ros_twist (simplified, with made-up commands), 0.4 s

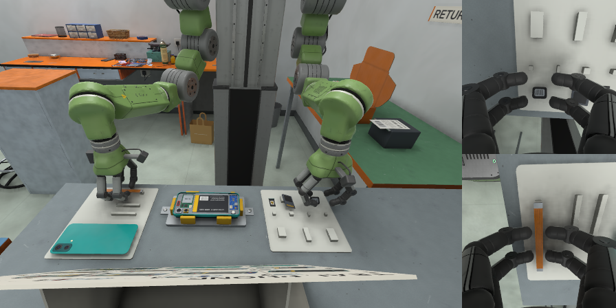R 428 -353 8, 0 0 -100, 100 1 0, 15, tips 18 -16 131, 18 16 131, -18 16 131, -18 -15 130. L 472 168 33, 8 4 -100, 2 -100 -4, 29, tips 18 23 131, 18 -22 131, -18 -23 131, -18 22 130. Base. Camera 861 -71 440, -82 2 -57, 0 100 3

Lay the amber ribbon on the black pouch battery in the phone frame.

right_twist: {linear: {x: 0.000, y: 0.000, z: 0.000}, angular: {x: 0.00, y: 0.00, z: 0.00}}
right_gripper: {position: 0.004}
right_thumb: {thumb_x: 0.000, thumb_y: 0.013, thumb_z: 0.000}
right_index: {index_x: 0.000, index_y: -0.014, index_z: 0.000}
right_middle: {middle_x: 0.000, middle_y: -0.014, middle_z: 0.000}
right_ring: {ring_x: 0.000, ring_y: 0.014, ring_z: 0.000}
left_twist: {linear: {x: 0.000, y: 0.000, z: 0.000}, angular: {x: 0.00, y: 0.00, z: 0.00}}
left_gripper: {position: 0.029}
left_thumb: {thumb_x: 0.000, thumb_y: 0.000, thumb_z: 0.000}
left_index: {index_x: 0.000, index_y: 0.000, index_z: 0.000}
left_middle: {middle_x: 0.000, middle_y: 0.000, middle_z: 0.000}
left_ring: {ring_x: 0.000, ring_y: 0.000, ring_z: 0.000}
cmd_vel: {linear: {x: 0.000, y: 0.000}, angular: {z: 0.000}}
